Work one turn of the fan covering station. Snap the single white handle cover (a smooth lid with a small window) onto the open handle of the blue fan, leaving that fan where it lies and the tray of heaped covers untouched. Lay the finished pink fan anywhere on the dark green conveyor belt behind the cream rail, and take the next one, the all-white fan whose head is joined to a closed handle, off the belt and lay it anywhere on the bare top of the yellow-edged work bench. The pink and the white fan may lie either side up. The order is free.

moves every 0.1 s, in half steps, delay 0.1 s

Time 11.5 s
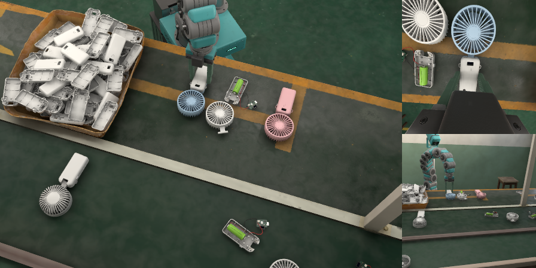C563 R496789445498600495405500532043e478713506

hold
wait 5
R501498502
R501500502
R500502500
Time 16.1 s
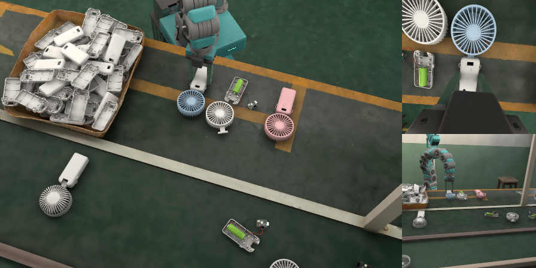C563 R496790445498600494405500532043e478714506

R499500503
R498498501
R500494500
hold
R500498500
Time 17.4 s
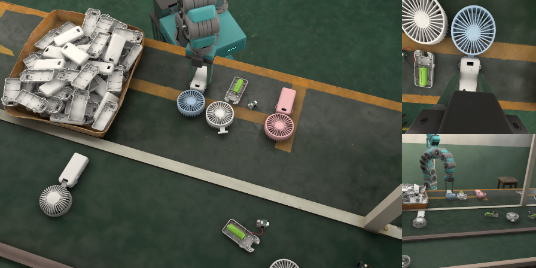C563 R496789445498600495405500532043e478714506

R499502503
hold
hold
hold
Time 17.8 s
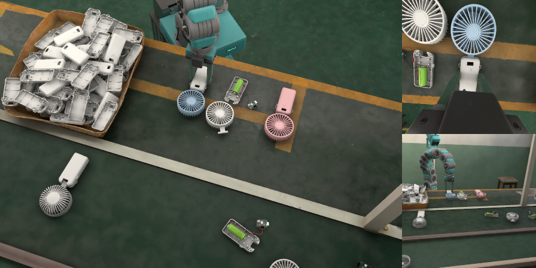C563 R496790445498600495405500532043e478714506

R500500500500500500514
R500500500500500500509
hold
hold
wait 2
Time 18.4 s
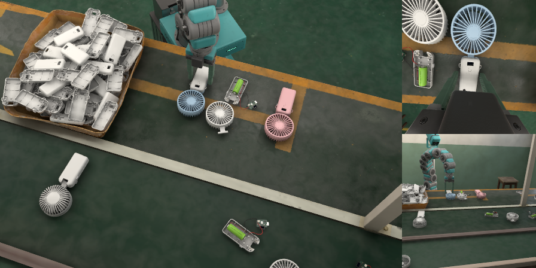C563 R496790445498600495405500532052e478714506

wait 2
R498496501
R500492500
R501490502
R502488504
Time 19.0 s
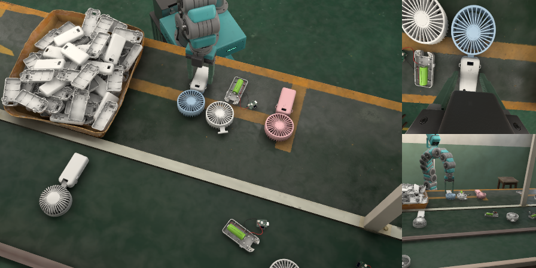C563 R496789446498600495405500532052e478713506

R500488504
R500488504
R500492504
R499496503
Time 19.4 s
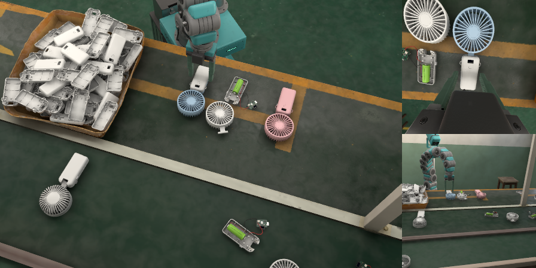C563 R496786446498600495405500532052e478713507

hold
hold
R498500501500500500461
hold
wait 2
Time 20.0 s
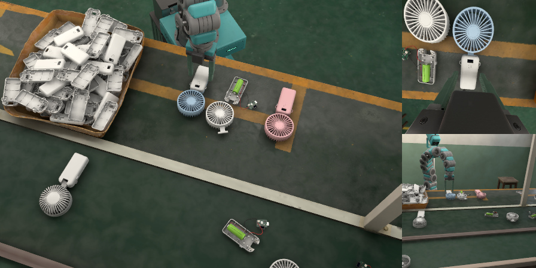C563 R496786446498600495405500532050e478713507

hold
hold
hold
hold
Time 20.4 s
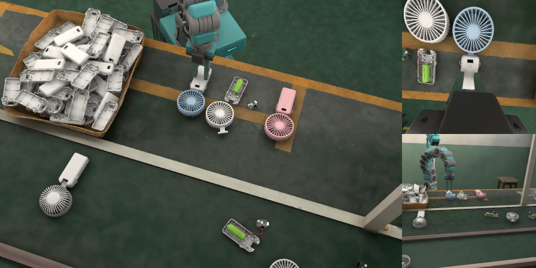C563 R496786446498600495405500532014e478713507

hold
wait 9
R500502500
R498504501
R499504503
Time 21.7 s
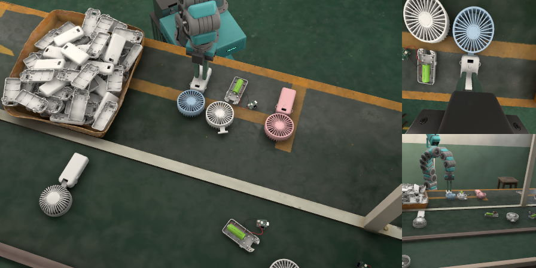C563 R496787446498600495405500532013e478713507

R500502500
R500500500
R500498500
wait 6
R499500498
hold
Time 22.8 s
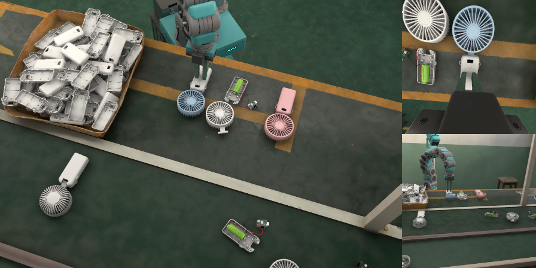C563 R496787446498600495405500532013e478713507

R499500498
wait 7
R500502500
R500504500
R500506500
R500508500
R500510500
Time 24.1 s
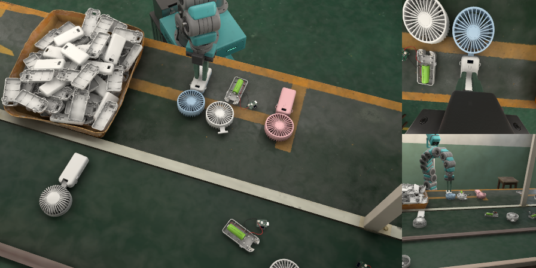C563 R496787446498600494405500532013e478713507

R500512500
R499514498
R499516498
R500520500
R500522500
R500524500
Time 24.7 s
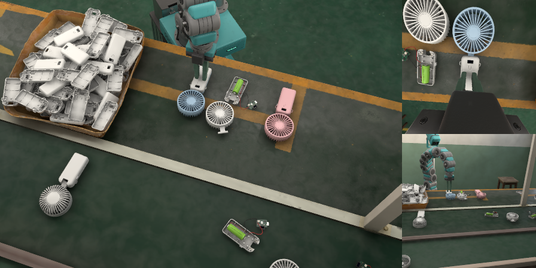C563 R496787446498600494405501532013e478713507

R499526498
R499528498
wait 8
R499524498
R499518498
R499512498
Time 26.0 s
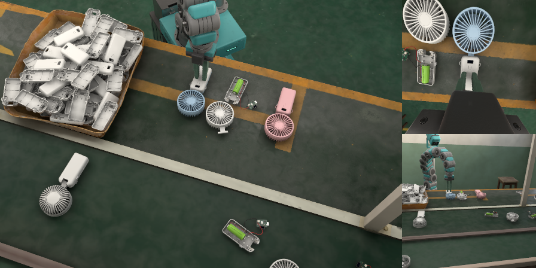C563 R496787446498600494405500532013e478713507

R499506498
R499500498
R500494500
hold
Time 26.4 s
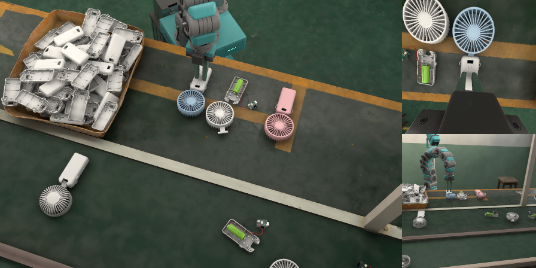C563 R496787446498600495405500532013e479713507

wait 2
R498500501500500500540
R498500501500500500540
R500500500500500500540
R500500500500500500540
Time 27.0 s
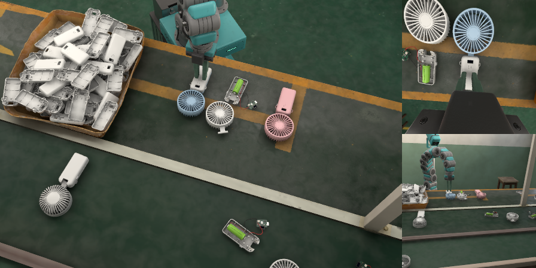C563 R496786446498600495405500532013e479713507

R500500500500500500540
R498498501500500500532
hold
hold
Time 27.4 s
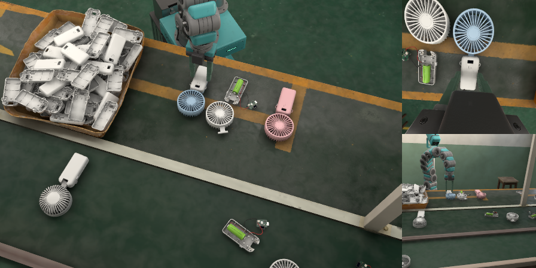C563 R496786446498600495405500532049e479712507

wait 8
R500500500
hold
hold
R499504503
R499506503
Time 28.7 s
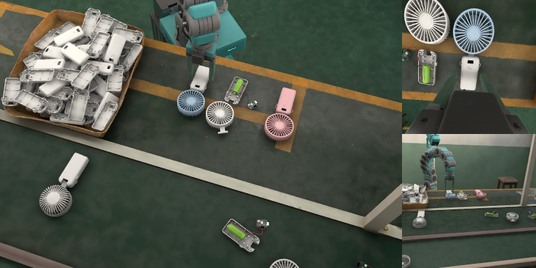C563 R496787446498600495405500532054e479713507

R500506500
R499508498
R499508498
R500506500
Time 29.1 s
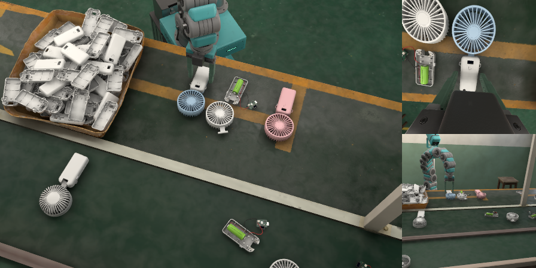C563 R496789446498600495405500532054e478713506

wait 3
R498500501500500500486
hold
R497498499
hold
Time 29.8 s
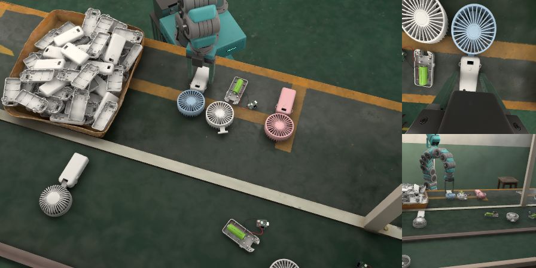C563 R496789446498600495405500532054e478713506

hold
hold
R501498502500500500493
hold
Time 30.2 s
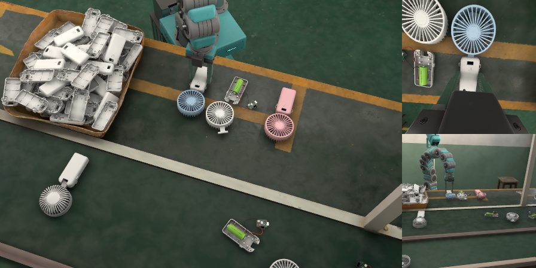C563 R496789446498600495405500532043e478713506

hold
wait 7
R498496501
R500494500
hold
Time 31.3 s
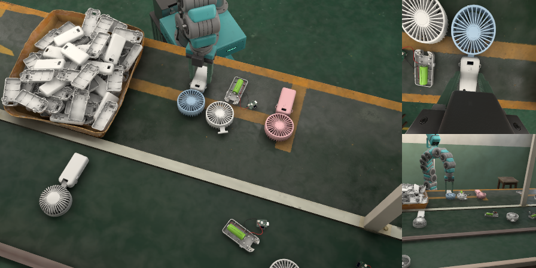C563 R496789446498600495405500532043e478713506

R501498502
R499498503
hold
hold
hold
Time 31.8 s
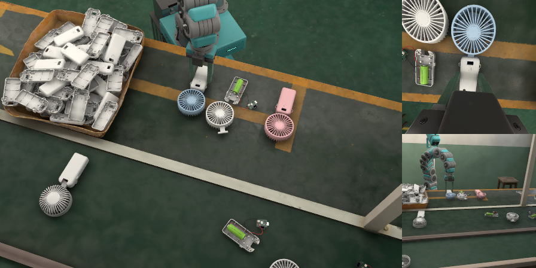C563 R496788446498600495405500532043e478713506

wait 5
R498496501
hold
hold
hold
R498500501
R498502501
R500504500
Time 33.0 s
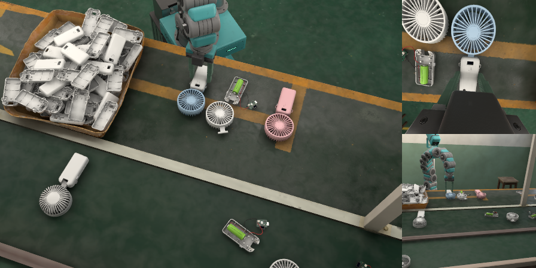C563 R496788446498600495405500532043e478713506

hold
R498500501
R498500501
hold
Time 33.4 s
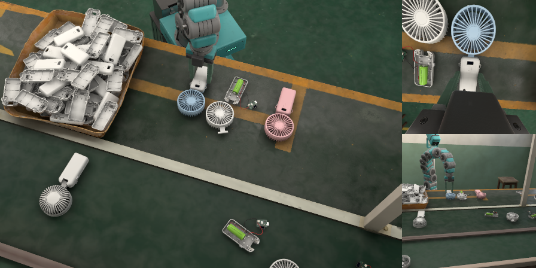C563 R496789446498600495405500532043e478713506

hold
R500500500500500500523
hold
hold
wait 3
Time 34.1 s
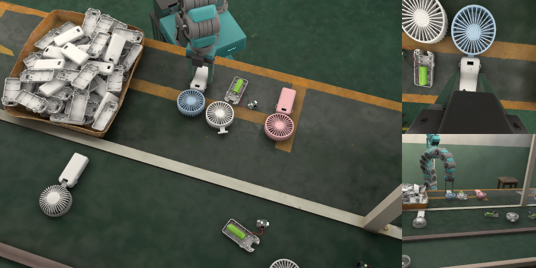C563 R496789446498600495405500532057e478713506

R498498501
hold
hold
hold
R500492500
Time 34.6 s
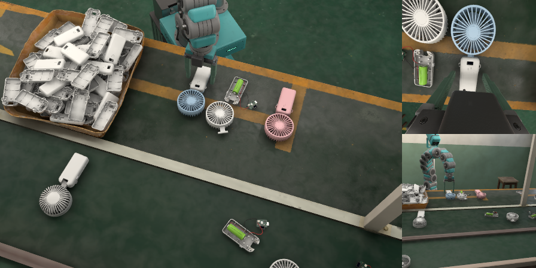C563 R496789446498600495405500532066e478713506

R500484500
R502472499
R508462498498500501500
R526460493495500503500
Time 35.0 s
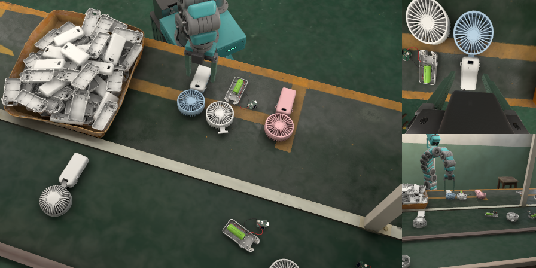C563 R496783445498600494405500532066e480711507

R544464485488500504500
R559478479484500504500
R566492478482500505500
R567500482484500504500
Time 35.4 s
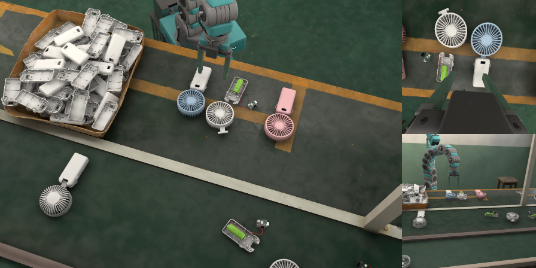C563 R509778441494599484405500532066e491709509

R569500481482500505500
R569498481482500505500
R568496479484500504500
R569500476483498502500
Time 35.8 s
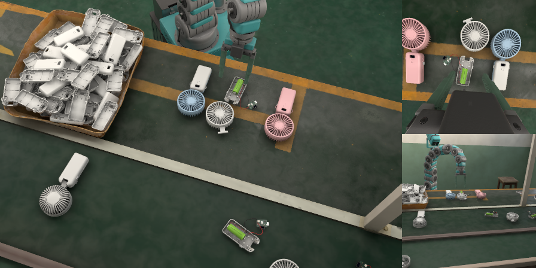C563 R524777436490595472405500532066e505709511

R566504476482498505500
R569502476482500505500
R572500477481500503500
R567502482481500503500
